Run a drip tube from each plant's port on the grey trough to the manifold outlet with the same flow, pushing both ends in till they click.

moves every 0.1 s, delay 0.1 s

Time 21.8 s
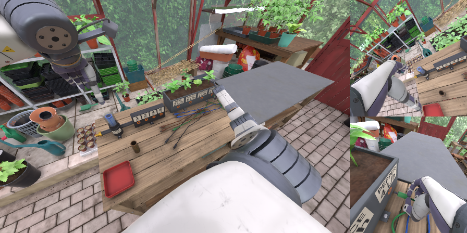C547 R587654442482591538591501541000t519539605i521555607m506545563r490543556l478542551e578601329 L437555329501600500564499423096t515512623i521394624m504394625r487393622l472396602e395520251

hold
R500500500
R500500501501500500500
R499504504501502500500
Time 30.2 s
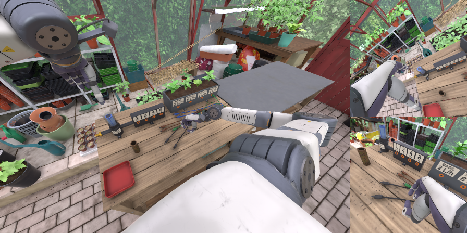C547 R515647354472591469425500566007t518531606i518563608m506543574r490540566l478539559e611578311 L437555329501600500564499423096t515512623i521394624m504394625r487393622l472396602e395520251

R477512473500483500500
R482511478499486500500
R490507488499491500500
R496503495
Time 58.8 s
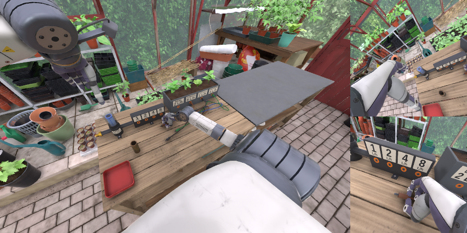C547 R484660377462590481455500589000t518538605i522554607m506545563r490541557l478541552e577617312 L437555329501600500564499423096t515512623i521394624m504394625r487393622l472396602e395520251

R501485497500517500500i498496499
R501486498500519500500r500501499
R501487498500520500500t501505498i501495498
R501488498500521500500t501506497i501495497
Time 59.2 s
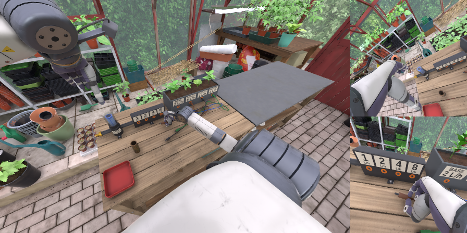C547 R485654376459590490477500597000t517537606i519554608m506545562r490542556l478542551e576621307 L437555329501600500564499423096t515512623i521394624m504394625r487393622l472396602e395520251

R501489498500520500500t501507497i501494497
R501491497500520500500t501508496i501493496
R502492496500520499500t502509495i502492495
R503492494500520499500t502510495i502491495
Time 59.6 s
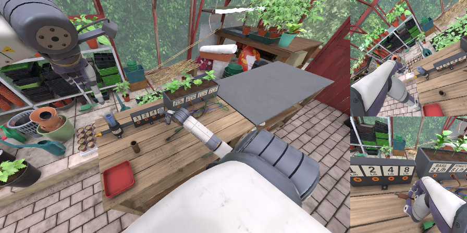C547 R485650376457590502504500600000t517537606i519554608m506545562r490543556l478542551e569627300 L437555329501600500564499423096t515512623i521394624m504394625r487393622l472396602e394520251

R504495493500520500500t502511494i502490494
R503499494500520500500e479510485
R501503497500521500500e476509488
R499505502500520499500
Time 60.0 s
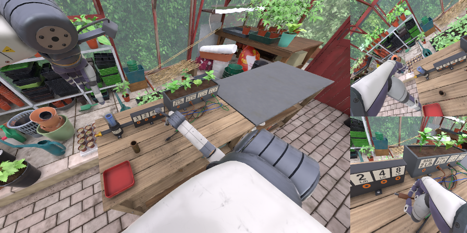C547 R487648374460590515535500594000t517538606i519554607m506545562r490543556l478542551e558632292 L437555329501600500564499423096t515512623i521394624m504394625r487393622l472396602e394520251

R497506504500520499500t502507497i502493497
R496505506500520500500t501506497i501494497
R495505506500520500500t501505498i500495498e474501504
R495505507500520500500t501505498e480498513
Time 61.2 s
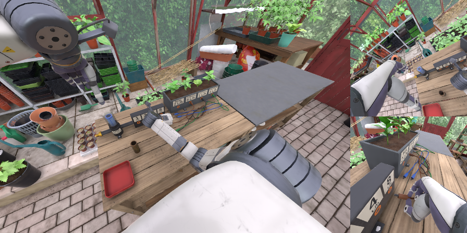C547 R482655383482590539591500542000t516537606i519554608m506545562r490543556l478542551e532630302 L437555329500600500564500423096t515512623i521394624m504394625r487393622l472396602e394520251

R500500500500501500500
hold
hold
R498502504501506500500
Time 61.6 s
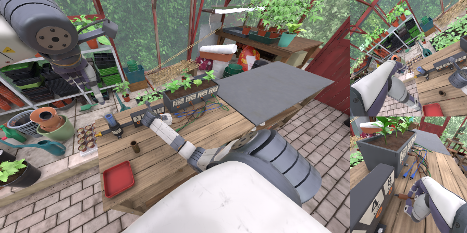C547 R482655384483591539592500540000t516537606i519554608m506545562r490543556l478542551e530630303 L437555329501600500564499423096t515512623i521394624m504394625r487393622l472396602e394520251

R497504508503511501500
R496503510503511501500
R497501509502507500500
R497497506
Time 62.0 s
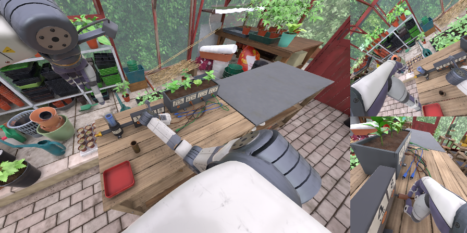C547 R481656387487589544596500529000t516537606i519554608m506545562r490543556l478542551e524628304 L437555329501600500564499423096t515512623i521394624m504394625r487393622l472396602e395520251

R497494504
R497493503
R496493505t502507497i501494497
R495495506t503508496i501492496
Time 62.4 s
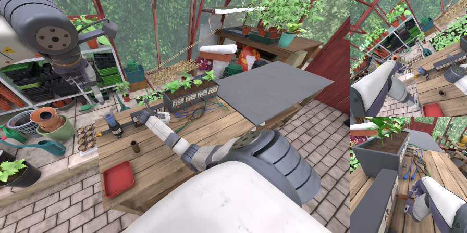C547 R480654388488589544596499528000t515538606i519554608m506545562r490543556l478542551e522627305 L437555329501600500564500423096t515512623i521394624m504394625r487393622l472396602e394520251

R494497508t504509496i502491495
R494499509t504510495i502490494
R493498511i502489494
R491498511t505510494i502488493
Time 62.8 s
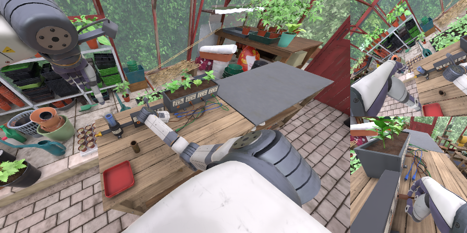C547 R479654390488589544596499527000t514539605i520555608m506545562r490543556l478542551e520626308 L437555330500600500564500423096t515512623i521394624m504394625r487393622l472396602e394521252

R489499510t505510495
R490498508
R491497508
R492497508500499501500
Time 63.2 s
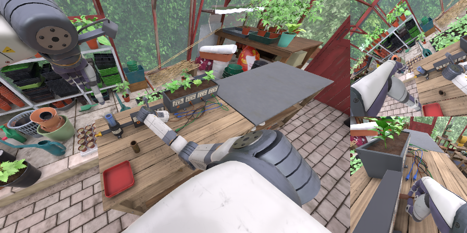C547 R478654391489589544596499527000t513540605i519556608m506545562r490543556l478542551e519625308 L437555330500600500564500423096t515512623i521394624m504394625r487393622l472396602e394521252

hold
hold
R494498505
R497499502
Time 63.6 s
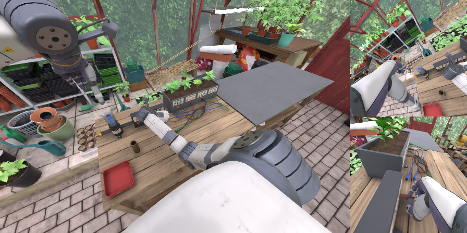C547 R478654391488589543596500527000t513540605i518556608m506545562r490543556l478542551e519625308 L437555330500600500564500423096t515512623i521394624m504394625r487393622l472396602e394521252

R499499500
R501500497
hold
hold
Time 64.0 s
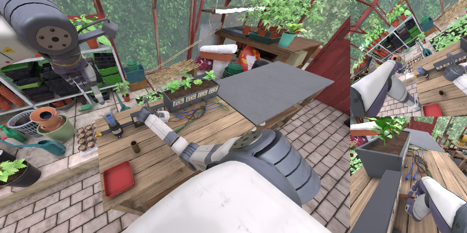C547 R480654390487589544596500527000t515540606i519555608m506545562r490543556l478542551e521626306 L437555329501600500564499423096t515512623i521394624m504394625r487393622l472396602e395520251

hold
Rt503508495i502490494m500500501r500500501
Rt503501499i501498497m500499505r500500503l500500502
Rt502493501i499507499m500499505r500498508l501498504
Rt503490502i499510499m500499509r500499506l501497507
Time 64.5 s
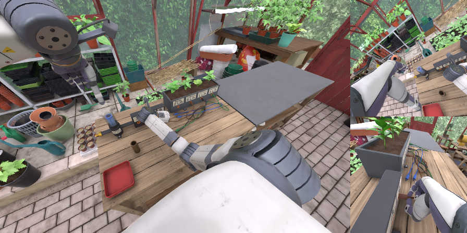C547 R480654390488589543596500528000t515538606i519556608m506544565r490542558l478542552e521626306 L437555329501600500564499423096t515512623i521394624m504394625r487393622l472396602e394520251

R500499499t502490503i499509500r500499503
Rt500495500i499504500m500500505r500500502l500499504
Rt500499499m500500503r500500502
Rr500500502
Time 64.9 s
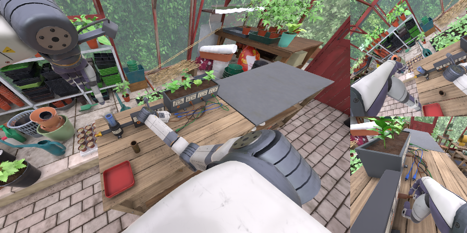C547 R479654389488589543596500528011t518529607i517565607m506543573r490541564l479539559e521626306 L437555329501600500564499423096t515512623i521394624m504394625r487393622l472396602e394520251

hold
Rr500499501
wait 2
R501493498500492500500t500502500i500499500
R503486496500484500500t500505498i501496498m500500498r500500499l500501499e524506500
R505484495500480500500t500502499i500498499m500500499r500501500l500501500e532507499
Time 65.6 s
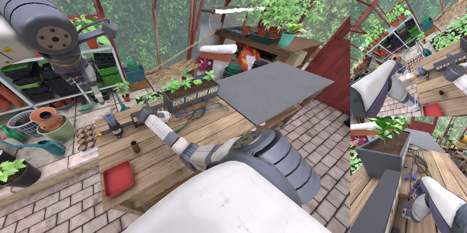C547 R480653389485589542594500534009t518530606i518565607m506543574r490540566l479539560e525627306 L437555329501600500564499423096t515512623i521394624m504394625r487393622l472396602e395520251

R507486493500480500500t501505498i501495498m500500498r500500498l501500498e534506498
R509490490500479499500t500499500i500500501m500500501r500500501l501500500
R511494488500479499500t500504499i500496499m500500499r500500498l500500499
R513497487500479500500t499497502i499502502m500500502r500500501l500500501
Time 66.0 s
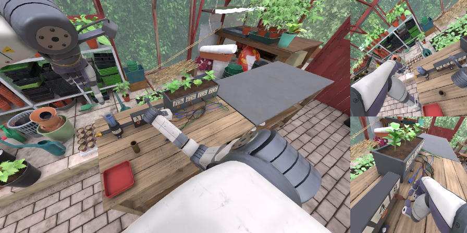C547 R482648386475589537581499558004t518533605i518561606m507543573r490540565l479539558e539630304 L437555329501600500564499423096t515512623i521394624m504394625r487393622l472396602e394520251

R514498487500480500500
R514498486500480500500t500497501
R514498487500479499500
R514498488500479500500e544493497
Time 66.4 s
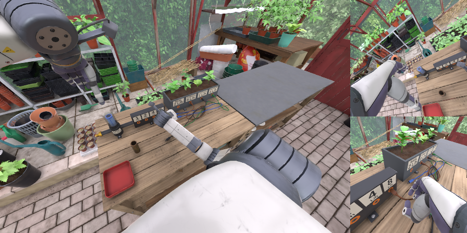C547 R486647381467590530565499576007t517531606i518563608m507543575r490540566l479539559e551630301 L437555329501600500564499423096t515512623i521394624m504394625r487393622l472396602e394521251

R513499490499480500500e544490500
R513499492499480500500
R514499494500480500500
R517500496500479500500
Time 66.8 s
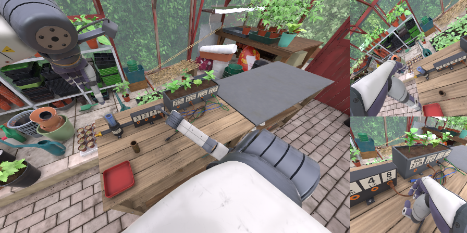C547 R491646376460590519542499591007t518531606i518563608m507543575r490540566l479539559e567627301 L437555329501600500564499423096t515512623i521394624m504394625r487393622l472396602e394520251

R519501499500479500500
R520502502500479499500
R519504503500480499500
R518505502499480500500
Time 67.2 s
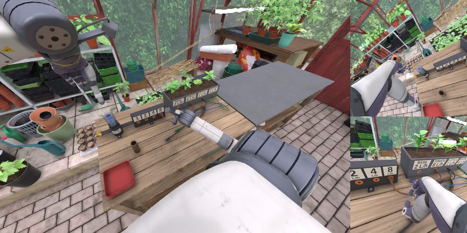C547 R498646375457590507515499599007t518531606i518563608m507543575r490540566l479539559e584618302 L437555329501600500564499423096t515512623i521394624m504394625r487393622l472396602e394520251

R517505500499480500500e535463511
R517505498500479500500
R516506496500479500500
R516508494500479500500
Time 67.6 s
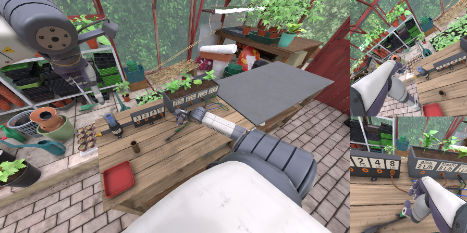C547 R505649374458590495487499599007t518531606i518563608m507543575r490540566l479539559e598605305 L437555329501600500564499423096t515512623i521394624m504394625r487393622l472396602e394520251

R515508493499480500500
R515508492499480500500
R515507493499481500500
R510505496500488500500
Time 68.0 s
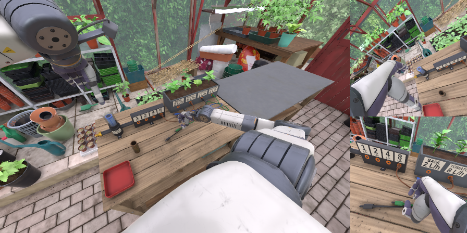C547 R511652371461590483460500592007t518531606i518563608m507543575r490540566l479539559e606587312 L437555329501600500564499423096t515512623i521394624m504394625r487393622l472396602e394521251

R504502499500495500500
R500500499
hold
R500500499
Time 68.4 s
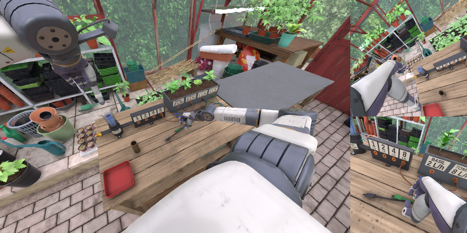C547 R513653370463590479450500587007t518531606i518563608m507543575r490540566l479539559e607579316 L437555329501600500564499423096t515512623i521394624m504394625r487393622l472396602e394521251

R494503497501499497500
R484506494504498493500
R473509491507497489500
R466512489509496486500
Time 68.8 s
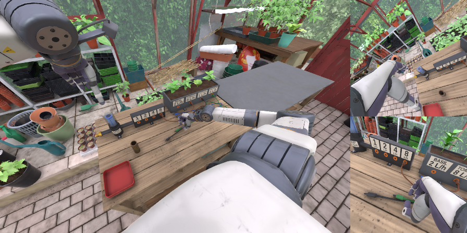C547 R510654369469593481449500586007t518531606i518563608m507543575r490540566l479539559e604588315 L437555329500600500564499423096t515512623i521394624m504394625r487393622l472396602e394520251

R465513489509496486500
R469513490508497487500
R479513494506498491500
R490515497
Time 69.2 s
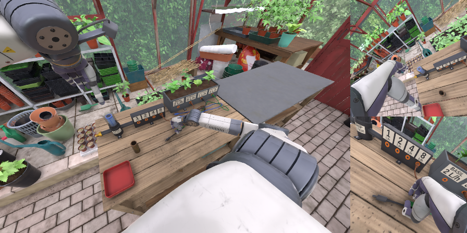C547 R499659365485598490445500584007t518531606i518563608m507543575r490540566l479539559e595600315 L437555329501600500564499423096t515512623i521394624m504394625r487393622l472396602e395520251

R499513499
R506507500
R510502500
R512501500t499499501
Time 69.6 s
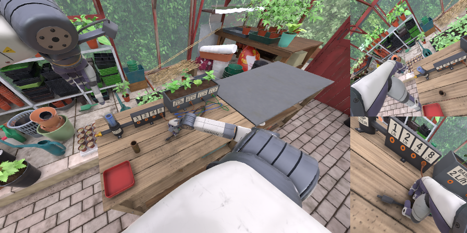C547 R498663365489599492444500583006t519532606i518563608m507543575r490540566l479539559e592604314 L437555329501600500564499423096t515512623i521394624m504394625r487393622l472396602e394520251

R514501503
R517501508t498498501
R521502513t498498501
R522501515t498498501
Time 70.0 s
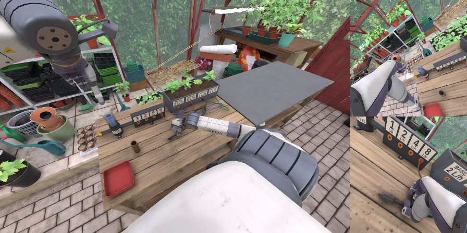C547 R502663366489599492444500583007t519532606i518563608m507543575r490540566l479539559e595601314 L437555329501600500564499423096t515512623i521394624m504394625r487393622l472396602e395521251

R519502512498500503500
R511503506494500509500
R505503502490500514500t498499501
R502503501489500517500t497499501
